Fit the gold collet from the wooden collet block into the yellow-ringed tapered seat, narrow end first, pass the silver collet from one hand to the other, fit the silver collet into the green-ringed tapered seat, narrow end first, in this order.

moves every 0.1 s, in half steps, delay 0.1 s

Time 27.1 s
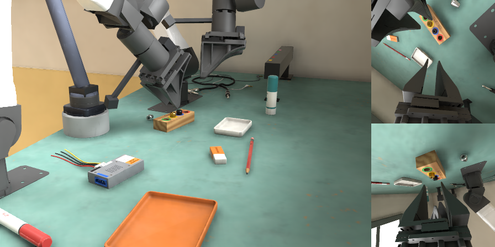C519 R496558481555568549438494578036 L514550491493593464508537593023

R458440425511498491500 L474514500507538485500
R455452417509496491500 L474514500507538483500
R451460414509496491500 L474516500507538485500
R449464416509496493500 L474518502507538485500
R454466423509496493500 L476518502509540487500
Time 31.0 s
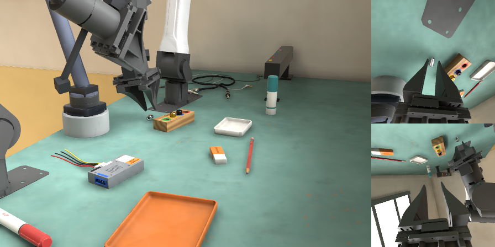C519 R480533452563547562434489574036 L485570492518598496594482470023

L506520498500502498500
L506514498
hold
hold
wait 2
L506506500500500498478
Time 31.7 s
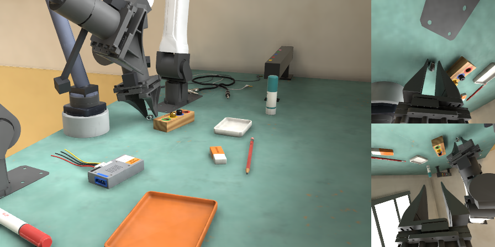C519 R480533452563547562434489574036 L485573492518598497593482469023

hold
hold
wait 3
L500476498498502498500
L495448492494502502500
L494428474485504509500
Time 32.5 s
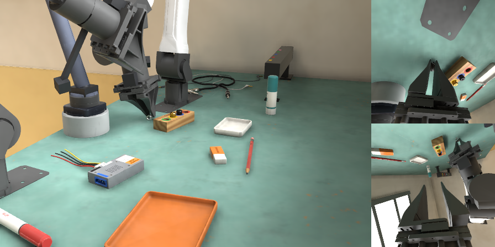C519 R480533452563547562434489574036 L485572493518598497593482468011

L495426460477510518500
L498442454472514522500
L500458456470516522500
L503468460468516523500
L501474460468518523500
